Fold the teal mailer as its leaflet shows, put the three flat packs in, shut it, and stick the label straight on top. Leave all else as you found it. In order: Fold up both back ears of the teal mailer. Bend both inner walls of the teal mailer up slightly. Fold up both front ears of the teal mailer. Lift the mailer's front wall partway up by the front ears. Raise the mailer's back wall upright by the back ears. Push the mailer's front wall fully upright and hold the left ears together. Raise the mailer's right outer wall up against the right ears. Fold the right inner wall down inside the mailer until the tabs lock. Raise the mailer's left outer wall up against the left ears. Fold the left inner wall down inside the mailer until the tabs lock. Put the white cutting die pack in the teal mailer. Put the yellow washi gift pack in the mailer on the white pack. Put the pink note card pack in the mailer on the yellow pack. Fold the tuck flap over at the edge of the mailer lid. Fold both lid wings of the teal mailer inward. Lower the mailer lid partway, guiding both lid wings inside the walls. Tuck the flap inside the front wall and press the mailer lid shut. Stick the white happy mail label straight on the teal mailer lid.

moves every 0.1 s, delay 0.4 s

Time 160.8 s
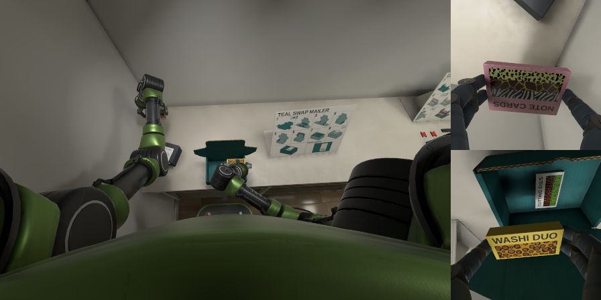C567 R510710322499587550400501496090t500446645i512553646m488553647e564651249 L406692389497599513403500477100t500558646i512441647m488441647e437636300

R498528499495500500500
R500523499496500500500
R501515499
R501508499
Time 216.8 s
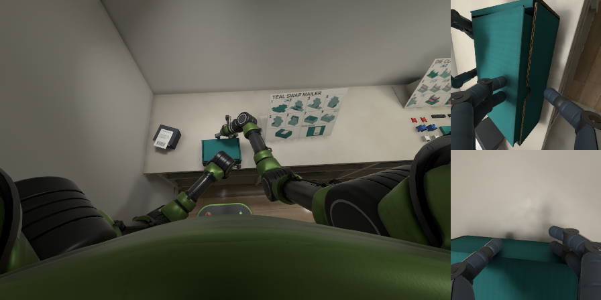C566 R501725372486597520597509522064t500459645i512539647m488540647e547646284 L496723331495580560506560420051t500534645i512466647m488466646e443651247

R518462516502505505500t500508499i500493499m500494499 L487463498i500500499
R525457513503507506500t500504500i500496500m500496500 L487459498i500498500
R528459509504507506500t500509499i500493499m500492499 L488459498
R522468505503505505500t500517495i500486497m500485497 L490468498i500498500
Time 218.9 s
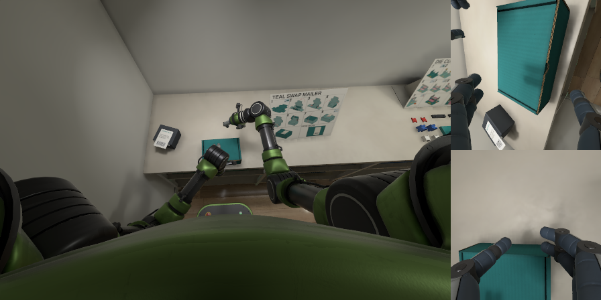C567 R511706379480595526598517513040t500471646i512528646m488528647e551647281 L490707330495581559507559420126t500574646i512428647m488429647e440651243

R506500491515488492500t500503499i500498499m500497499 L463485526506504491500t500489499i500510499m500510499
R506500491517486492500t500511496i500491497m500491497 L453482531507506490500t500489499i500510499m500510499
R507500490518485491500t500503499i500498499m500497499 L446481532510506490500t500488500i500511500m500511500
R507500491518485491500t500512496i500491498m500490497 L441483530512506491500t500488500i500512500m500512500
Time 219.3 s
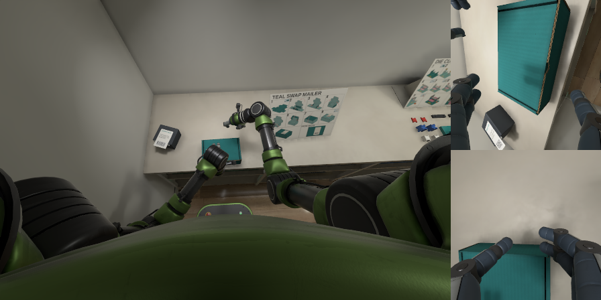C567 R511706378481594528598515516027t500478646i512522647m488522647e551648279 L488706332496580560507560420115t500567646i512434647m488435647e439651241

R507500491518485491500t500516492i500487495m500486495 L437487526514505493500t500487500i500512500m500513500
R508500491517485491500t500497502i500501502m500502502 L435491521515504494500t500488500i500512500m500512500
R508500491517485491500t500498502i500501501m500501501 L433495514516503497500t500488500i500512500m500512500
R508500491516484491500t500488506i500507504m500508504 L432499508517502500500t500488500i500512500m500512500
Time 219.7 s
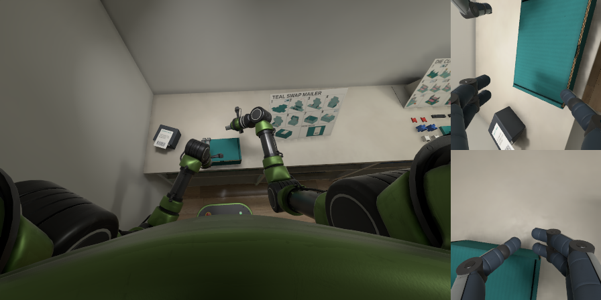C566 R513706376484589543594501533012t500486644i512515645m488514645e552650272 L474701342509575565509565424089t500554645i512447647m488447646e441650236

R508500490516484491500t500494503 L431503502517501503500t500488500i500512500m500512500
R508500491515483491500 L431507497517501505500t500488500i500512500m500512500
R508500491515483490500 L432509492517500507500t500488500i500512500m500512500
R508500492515483490500i500501500m500501500 L433512486516499509500t500498500i500502500m500502500
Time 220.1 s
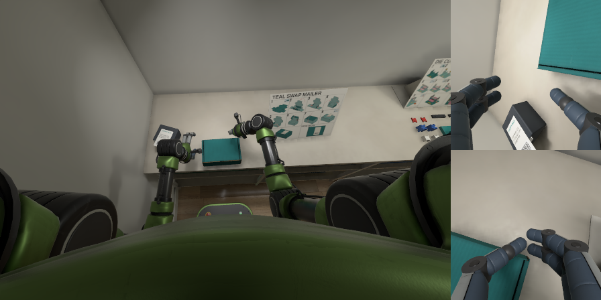C566 R516707374484581556587485547005t500490643i512511645m488511645e553651265 L454698349518563576511575435061t500539645i512461647m488462647e446650231

R509501491515483490500 L435514481514498512500t500489497i500508498m500508498
R509500491515483491500 L437516477513497513500t500498500i500502500m500502500
R509500491514483491500 L444516477511497512500t500489497i500509498m500509498
R508500492514482491500 L452514479509497511500t500501501i500501501m500501501
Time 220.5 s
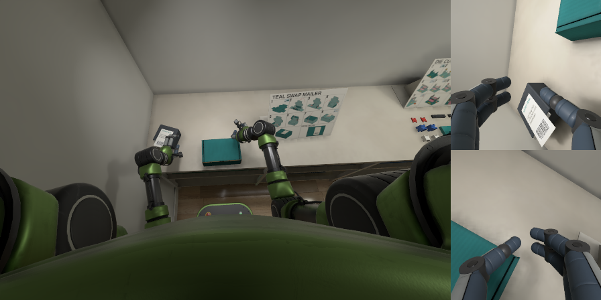C566 R518706372481573565576469557013t500484646i512514647m488514647e554651260 L434699350517550585507585448036t500527645i512473647m488474647e451649230

R508501492513482490500 L468510485506498508500t500496499i500504499m500504499
R509500492513481490500 Lt500489496i500509497m500509497
R509500492512481490500 Lt500502502i500500501m500499501
R509500491512481490500 L499500498t500505502
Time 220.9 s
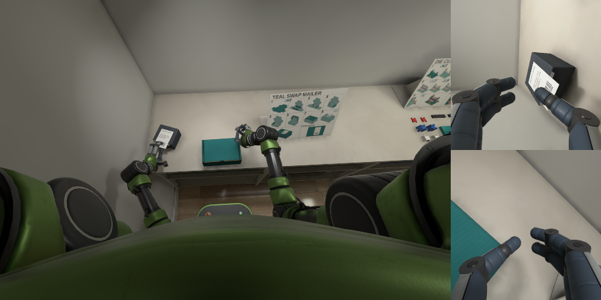C566 R521706369474563573558450564014t500484646i512515647m488515647e555651254 L411704343510537593496593464021t500518644i512480646m488481646e459648231

R509500492512481490500 Li500495502
R509500492512481490500 Lt500504501
R509500492511481490500
R509500492510481490500
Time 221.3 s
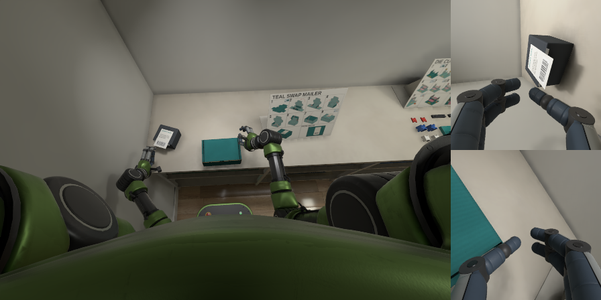C566 R523707367465556575538435566014t500484646i512515647m488515647e555651251 L405706340506533594491594467013t500515644i512484645m488484645e460648232

R509500492510480489500
R509500492509480489500
R509500492509480489500
R509499492509480490500
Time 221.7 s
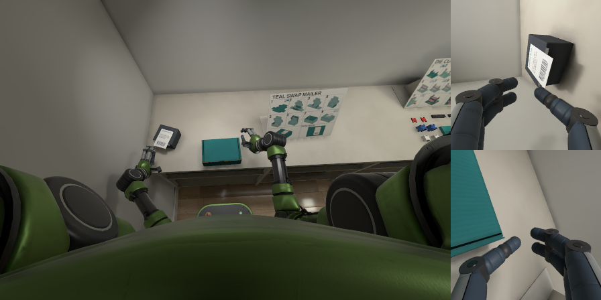C566 R526707365455551573516424563014t500484646i512515647m488515647e554651250 L405706340506534594491594467023t500521645i512480646m488480647e460648232

R509499493509479490500
R509499493508479490500
R509499493507479490500
R509499493506479490500
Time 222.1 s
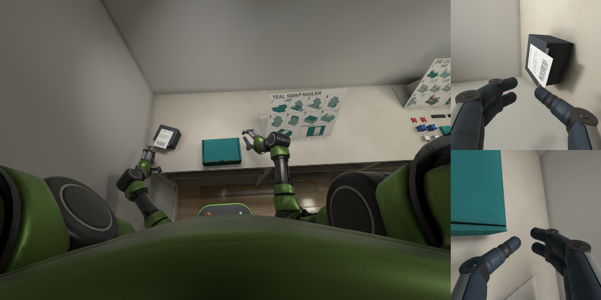C566 R529707362445549567493417555014t500484646i512515647m488515647e554651249 L405706340506534594491594467023t500521646i512480646m488480647e460648232

R509499493506479490500
R509499493506478489500
R508499493506478489500
R508499493506478489500
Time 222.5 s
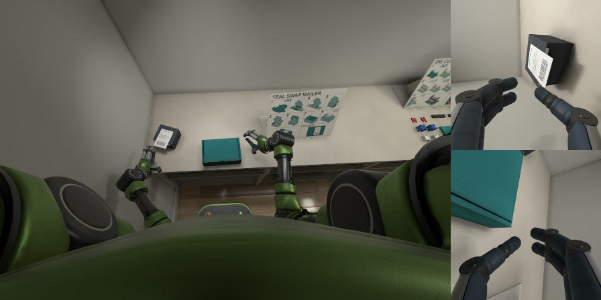C566 R531707360436550559474414545014t500484646i512515647m488515647e554651250 L405706340506534594491594467023t500521646i512480646m488480647e460648232

R508499493505479490500
R508499493504478490500
R509498494503478490500
R508498494502478490500
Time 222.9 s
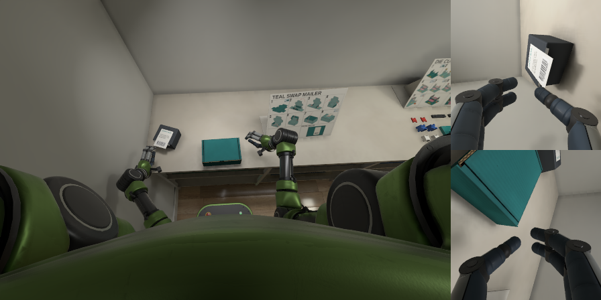C566 R533707358430554546455416531014t500484646i512515647m488515647e554651253 L405706340506534594491594467023t500521646i512480646m488480647e460648232

R508499493502478490500
R508499493502478490500
R508499493502477490500
R507498493502478490500
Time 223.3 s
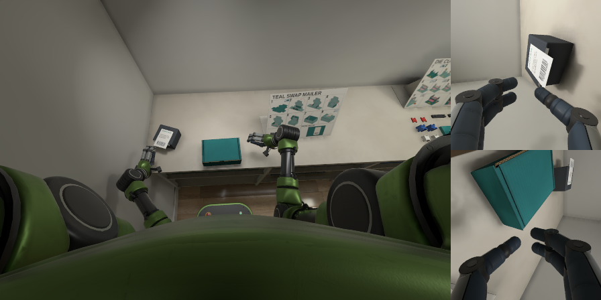C566 R536706356427560531440421514014t500484646i512515647m488515647e555651256 L405706340506534594491594467023t500521646i512480646m488480647e460648232

R505499495501484493500
R503499497
hold
hold
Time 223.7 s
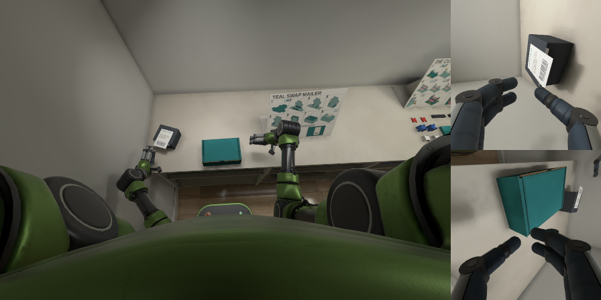C566 R539707353429569512430429493014t500484646i512515647m488515647e555651260 L405706340506534594491594467023t500521646i512480646m488480647e460648232

hold
hold
hold
hold
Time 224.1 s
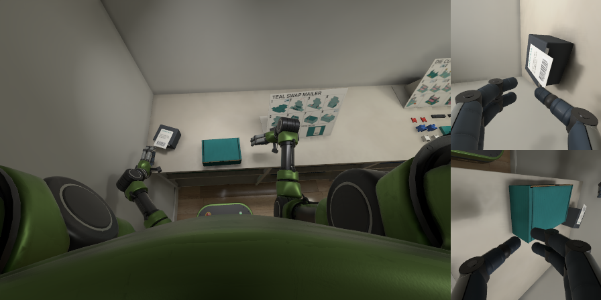C566 R540706352431572505428432485014t500484646i512515647m488515647e555651261 L405706340506534594491594467023t500521646i512480646m488480647e460648232

R501500499
hold
hold
R500500499
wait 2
L501511504506500498500
L502524508511500496500
L503535512516500495500
L503540513518500494500
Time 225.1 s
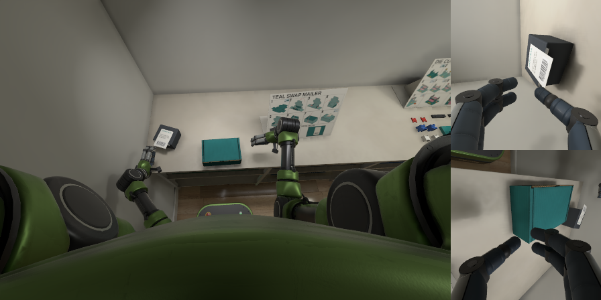C566 R540707352431572505428432486014t500484646i512515647m488515647e555651261 L405706340506534594491594467023t500521646i512480646m488480647e460648232

L502536514517499495500
R500499499501500500500 L501529515514499496500
L501518516509499498500
L501510518
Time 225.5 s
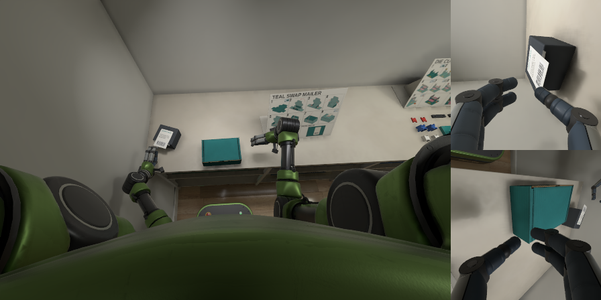C566 R540707352431572505428432486014t500484646i512515647m488515647e555651261 L406715344508519598496598481023t500521646i512480646m488480647e456650237

L502505519
L502502519501500499500
L502501513
hold
